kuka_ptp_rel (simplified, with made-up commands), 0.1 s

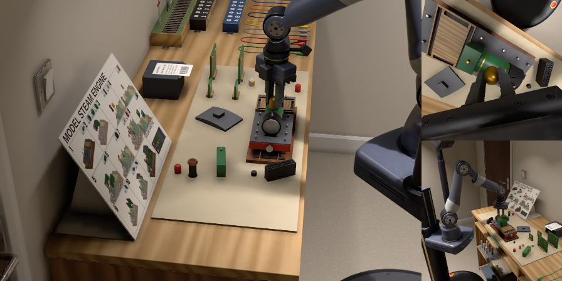R joints -45 27 94 0 59 130, 352 293 986, 0 0 -100, -100 -7 0, 25. Torso joints 517. Base. Camera -940 1310 1904, 71 -45 -54, -54 -84 0

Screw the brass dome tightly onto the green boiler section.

PTP_REL {A1 0.00, A2 0.00, A3 0.01, A4 0.00, A5 -0.03, A6 11.87}
GRIP(0.3)
